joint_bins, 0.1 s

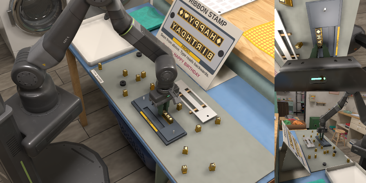R joints 54 48 89 0 44 -120, 303 -441 53, 0 0 -100, -91 41 0, 15. Torso joints 445. Base. Camera -471 -849 1072, 57 39 -72, 56 -83 -1

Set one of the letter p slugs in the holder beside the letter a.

128 128 128 128 128 128 61 128 128 128 128
